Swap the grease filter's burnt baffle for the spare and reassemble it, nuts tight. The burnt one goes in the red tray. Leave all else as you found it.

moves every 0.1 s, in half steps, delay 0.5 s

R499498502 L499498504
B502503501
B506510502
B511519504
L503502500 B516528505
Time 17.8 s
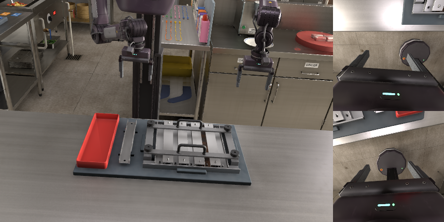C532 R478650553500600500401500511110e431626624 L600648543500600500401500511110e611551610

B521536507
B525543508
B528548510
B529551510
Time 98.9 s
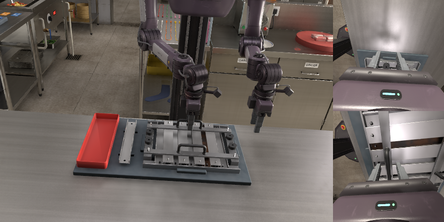C532 R535672502500600500498500400044e490615581 L593662488500600500499500400044e600615577

hold
Le486502504
hold
Le484500500
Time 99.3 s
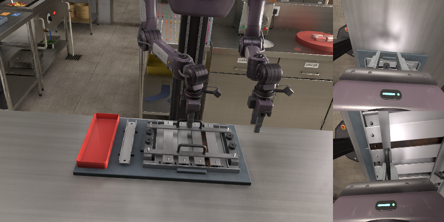C532 R535672502500600500498500400009e490615581 L593662488500600500499500400044e600615577

hold
Le484498494
Le482498490
Le485498487
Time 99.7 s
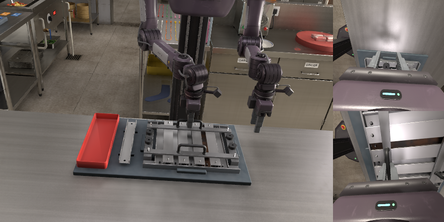C532 R535672502500600500498500400009e490615581 L593662488500600500499500400044e598615578

R499496502
R499482502 L493498499e492498488
R499462502 L487498497e494498485
R496454502499502502500 L479498493e499498486
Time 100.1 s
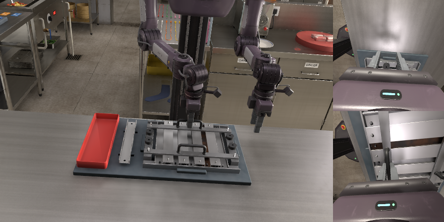C532 R535672502500600500498500400009e490615581 L593662488500600500499500400044e595615578

R487454500499504502500 L471500491e501496483
R457466496500516500500 L462500487
R422482490501528498500 L453500482
R398496485500536500500 L445500478
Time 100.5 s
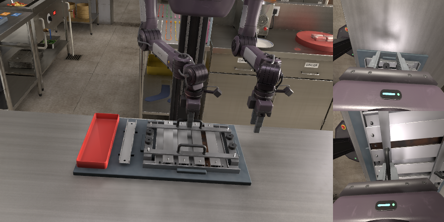C532 R534671502500600500498500400009e490615581 L593662488500600500499500400044e592615577

R386504484500540500500 L443498478
R382508485500542500500 L444498477
R383506484499544502500 L444500477
R383506484499544502500 L444500477
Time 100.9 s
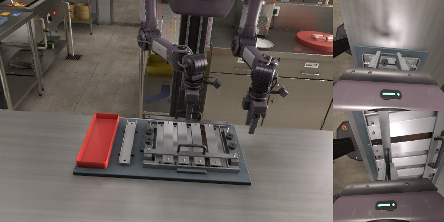C532 R530662501500600500493500400009e490615582 L587662485500600500498500400044e592614574

R383506484499542502500 L444500477
R383506484500542500500 L445500478
R383506484500544500500 L445500478
R386506484499544502500 L444500477
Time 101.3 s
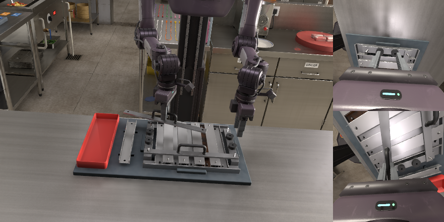C532 R506663498501600501464501407009e487616586 L574662480500600500499500400044e591613568

R385506482499542502500 L444498477
R383506484500542500500 L445498478
R383506484502542501500 L445500478
R386504484500542503500 L447506479
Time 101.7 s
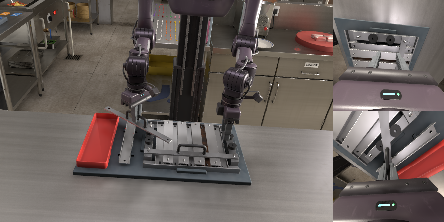C532 R480665494501600500435500424009e484615585 L562663475500600500499500400044e588610561

R386504484499542502500 L447508479
R386508484499544502500 L456514481e479462454
R391512485499542502500 L465520486499502502500e483462455
R408530489499534502500e457464439 L478526492e487466463
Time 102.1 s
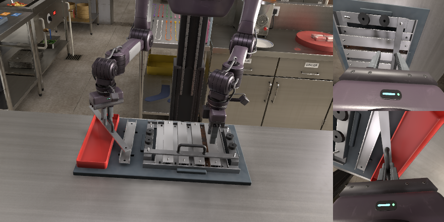C532 R457667491501600500416501446009e480614577 L550663470500600500499500400044e584606553

R434550492499524502500 L487526497
R464552496500514503500 L496522499
R486542501 L500514503
R502522504 L503504505
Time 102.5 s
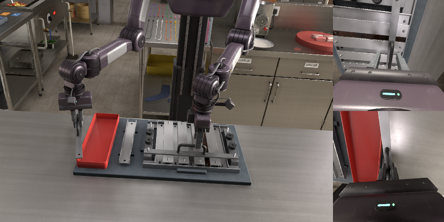C532 R428670486501600500402501481009e472610566 L537665464500600500499500400044e578599544

R505504504500500500500 L503500505
hold
hold
hold
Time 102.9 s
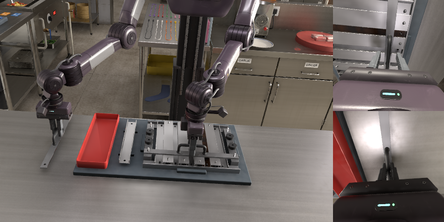C532 R412680484500600500400500501009e464604556 L533672462500600500498500400044e576594539

hold
L505496504
hold
hold
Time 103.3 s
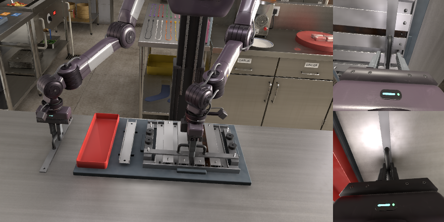C532 R411683484500600500400500502009e463603554 L533673463500600500498500400044e576593539

hold
R503498503500500500535 L503498505500500500460
L503496505500500500460
L503496505500500500460
L502498504500500500460
L503498503500500500472
hold
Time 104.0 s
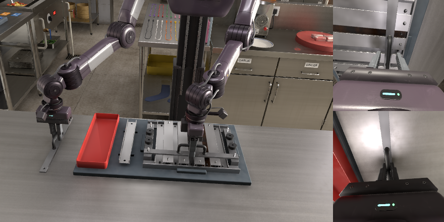C532 R411683484500600500400500502009e463603554 L533672463500600500498500400044e576593539

hold
hold
hold
R500498503e487498503
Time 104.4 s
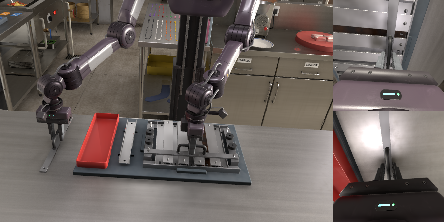C532 R412683484500600500400500502029e463603554 L533672463500600500498500400013e576594539

Re481498507
Re479496506
Re479494503
Re477492502
Re476488501
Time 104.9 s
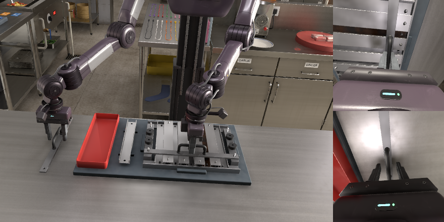C532 R412683484500600500400500502044e463603554 L533672463500600500498500400009e576594539

Re474486497
R506482502 L502490504
R509462502 L502480504
R529446503 L505468504
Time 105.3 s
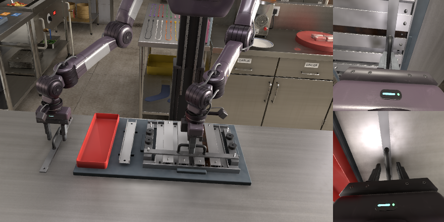C532 R411683484500600500400500502044e460603557 L533672463500600500498500400009e576594539

R552438507 L505458504
R582450508 L508458506500502500500
R607472508 L512466507500508500500e507500498
R621490507 L529478511500520500500e516506503
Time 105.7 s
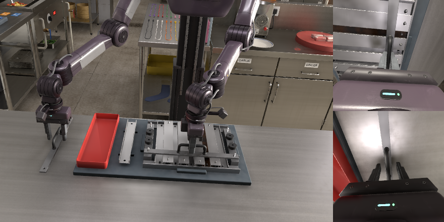C532 R411682484500600500400500502044e456603559 L533672463500600500498500400009e576594540

R621496507 L547488515500532500500
R621498507 L562496523500542500500
R620498509 L572500526500550500500
R620498509 L576504527500552500500
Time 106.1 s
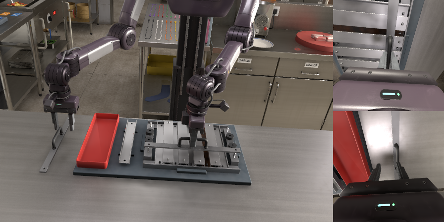C532 R422671485500600500400500502044e465608563 L534664463500600500497500400009e577596542

R620498509 L576506527500554500500
R620498509 L579506527501554498500
R620498509 L578506525501554498500
R620500509 L578506525500554500500e525508508
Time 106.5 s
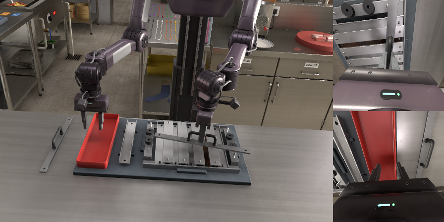C532 R448670485500600500400500502044e477613571 L543662466500600500474500403009e582601546

R620498506 L578506525500554500500
R619498507 L576506527501554498500
R619498507 L575504526500554500500e516510521
R619498507 L575510526500550500500e520512527
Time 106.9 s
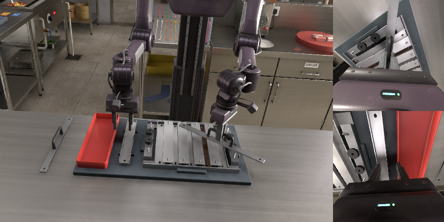C532 R472669486500600500400500502044e483614577 L558663471500600500441500419009e589606552

R617498509 L569516526501548498500e527510520
R614500506 L557528519501542498500e544506510
R610506505 L543542514500532500500
R584520505 L529550511500520500500
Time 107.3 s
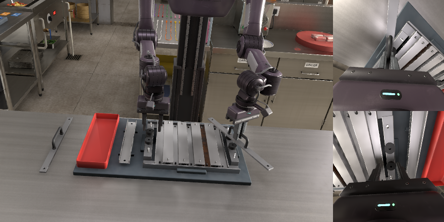C532 R502670488500600500400500502044e487615577 L577665476500600500411500455009e593608555

R550532505 L515550507500512500500
R522536505 L505540504
R503532503 L499526504
R495522503 L497512503
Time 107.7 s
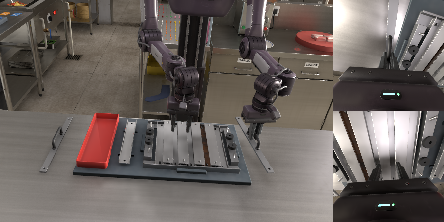C532 R528670489500600500400500502044e492613572 L592670481500600500400500490009e599611561

L497502503498500499500
hold
hold
L499496502
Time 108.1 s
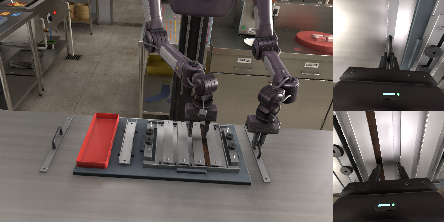C532 R541676489500600500400500502044e497611568 L597681482500600501400500501009e610610562

hold
hold
L494496501
hold
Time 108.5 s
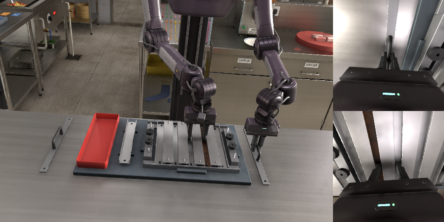C532 R541679489500600500400500502044e497611568 L597683482500600500400500501009e612609562

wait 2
R497498503500500500460 L499498502500500500535
R497498503500500500460
R499500502500500500460
hold
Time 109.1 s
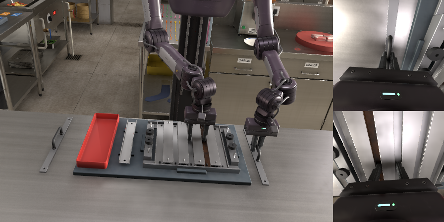C532 R541679489500600500400500502044e497611568 L596683482500600500400500501009e612609562

R499498502
R497498503500500500464
hold
hold
R499492502 L499496504
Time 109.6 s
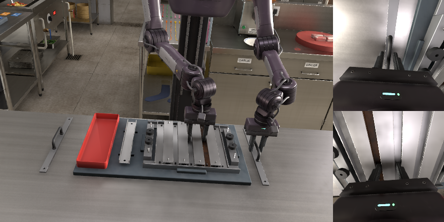C532 R541679489500600500400500502044e497611568 L597683482500600500400500501026e612609561

R497476500 L497490503
R497458500 L497484503
R495444503 L496474502
R483440504 L491468505
R455452501 L481464505
R423470502 L474462507
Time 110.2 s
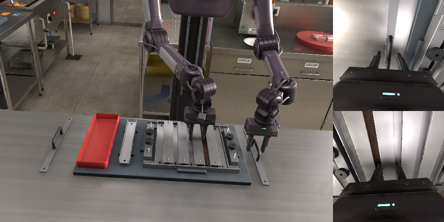C532 R541679489500600500400500502035e497611568 L597683482500600500400500501044e612609562

R399488502 L464466506
R387500502 L455474510
R384504502 L448482509
R384504502 L443490510
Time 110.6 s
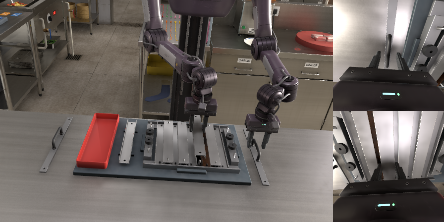C532 R540668489500600500400500501035e496612569 L596678482500600500400500501044e608610562

R385504501 L441494511
R385504501 L441498511
R385504504e493500499 L441498511
R385504504e495498488 L441498511
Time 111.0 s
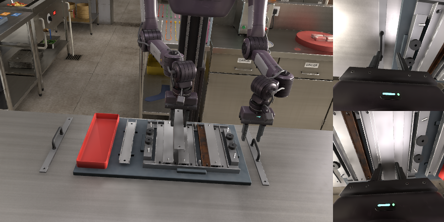C532 R519665489500600501400500502035e490614575 L588671483500600500400500501044e599611563

R387504502e488496480 L441500511
R387504502e482496472 L444502511
R387504502e471494469 L448504509
R385502501 L455506507
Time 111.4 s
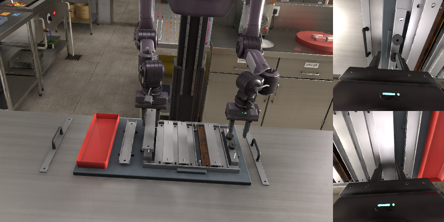C532 R493666490500600501400500501035e486615580 L576670485501600500400501501044e594612564

R385502501 L466508506
R388506503 L478512505
R394516503 L489516504
R408534502 L499518504
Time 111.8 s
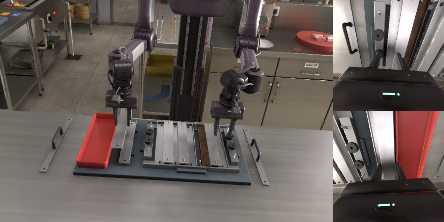C532 R468667490500600501400500501035e484615577 L563671487501600500400501501044e592612564

R436558502 L503518503
R462570502 L502518501
R483560504 L503514503
R496538505 L503510503
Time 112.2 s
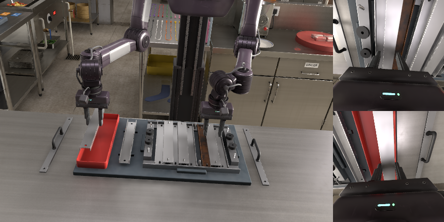C532 R442669491500600501400500502035e476613571 L554673488501600500400501501044e592611563

R503516503
hold
hold
hold
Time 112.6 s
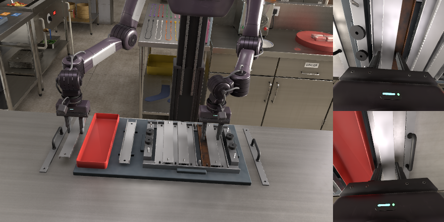C532 R427679491501600501400501502035e463609568 L554677489501600500400501501044e594611561

hold
hold
R503498503 L503500503
L506500502
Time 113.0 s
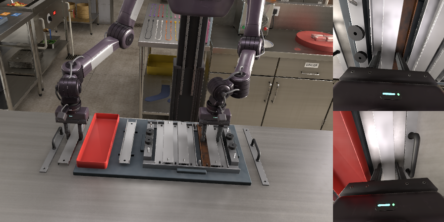C532 R426687491500600500400500502035e461608568 L554679489501600500400501501044e595611561

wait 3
R503498503498500499510 L502498501500500500460
R503498503498500499509 L502498501500500500460
L500498503499500502460
L500498503499500502460
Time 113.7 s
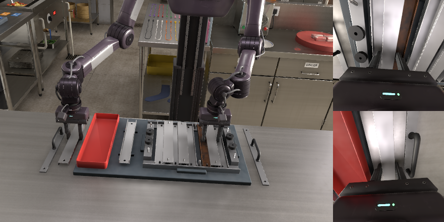C532 R426687491500600500400500502035e461608568 L554679489500600500400500501044e596611561

R502500501499500502500
hold
hold
R502496501e481490492
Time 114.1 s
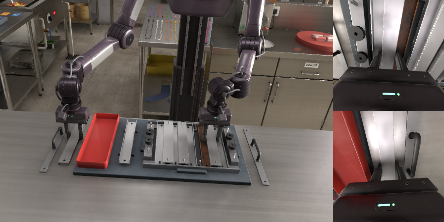C532 R426687491500600500400500501035e461608568 L554679488501600500400501501040e595611561

Re468484489
Re463482488
Re465480486
Re463476485
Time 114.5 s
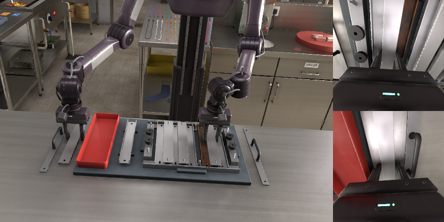C532 R426687491500600500400500501044e461608569 L554679489500600500400500501035e596611561

R503492503e469478484 L503496503
R503474503e485488490 L503492503
R506452502 L503484503
R520432504 L503474503
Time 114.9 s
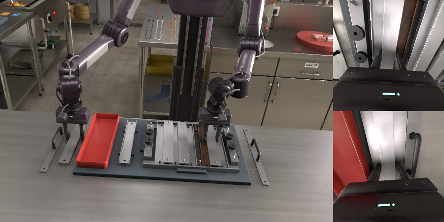C532 R426687491500600500400500501044e455606568 L554679489500600500400500501035e595611561

R541426503e544516485 L500466503
R571442502e569522479 L500466503
R598466501e585524482 L504470501
R617484500e586520491 L510476500
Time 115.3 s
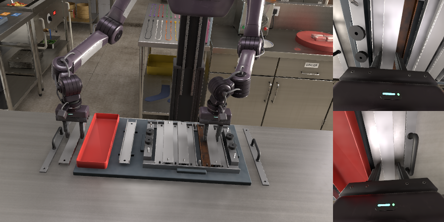C532 R426683491500600500400500501044e450603567 L554678489500600500400500501035e595611562

R622494500 L519482503
R622498503 L532486503
R620498503 L541488503
R620498503 L553490502
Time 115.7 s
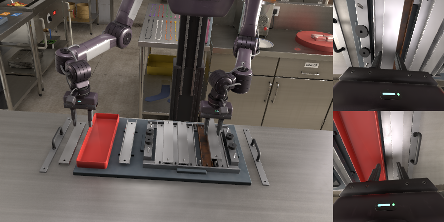C532 R437670491500600499400500501044e459607565 L554671489500600500400500501035e591612564

R621496501 L560492503
R621498501 L561496501
R618498502 L562498500
R618498502 L564496501
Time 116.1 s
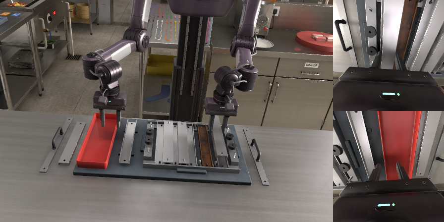C532 R460669490500600500400500502044e477611566 L558668488500600500400500501035e588612566

R618498502e515494482 L563496503
R618498502e513490475 L560498503
R617500500e515488473 L561498501
R615500502e518486468 L563496503
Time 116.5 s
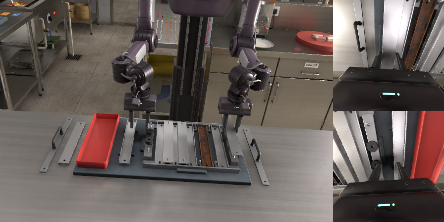C532 R490669490499600500400499502044e486613569 L572667488500600500400500501035e588613568

R615500502e522484464 L560496503
R612506502e523480459 L556496502e517502501
R594516503e519478461 L551496501e519502503
R561530501 L541496503
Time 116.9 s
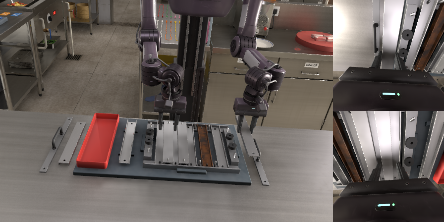C532 R516669489499600500400499502044e490612567 L586667488500600500400500502035e590613569

R530542501 L532496503
R506540502 L522498502
R496528502 L512498502
R496512502 L503496503
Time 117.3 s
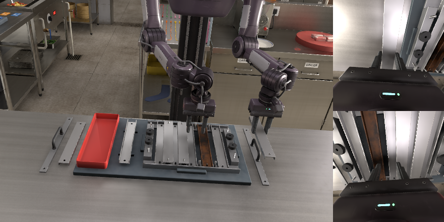C532 R539670489499600500400499502044e495608560 L598667488500600500400500501035e592613569

L500496503
hold
hold
hold
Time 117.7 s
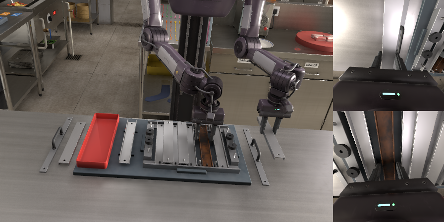C532 R548679489499600500400499502044e495606555 L606667488500600500400500501035e594613569

hold
L496496502
L493496502
hold
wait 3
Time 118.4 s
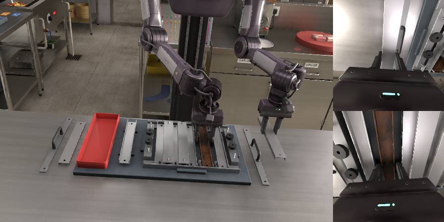C532 R548680489500600500400500501044e495605554 L607667488500600500400500501035e594613569

Re500494487
R500498503e498488480
R499498502500500500460e498488480
R497500503500500500460e500494490 L499498502
R497498503500500500460e501500498
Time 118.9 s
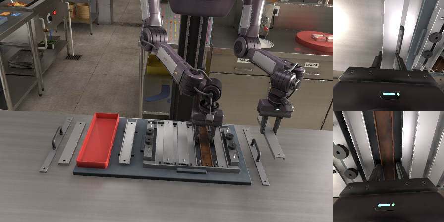C532 R548680489500600500400500501044e495605554 L606666488500600500400500501035e594613569

hold
R500498503500500497490
R499498502498500499490
R499492502500500500490
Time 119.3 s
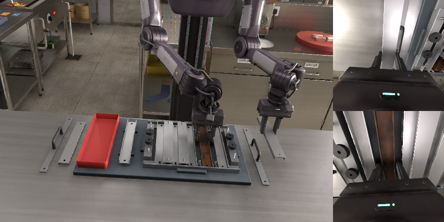C532 R548680489500600500400500501044e494604552 L606666488500600500400500501035e594613569

R499474502
R496458502
R487450503
R468452504
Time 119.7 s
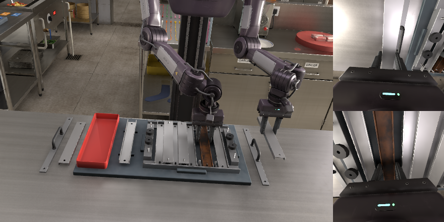C532 R548680489500600500400500501035e494605552 L606667488500600500400500501035e594613569

R432466504
R402482502
R385492501
R379496501
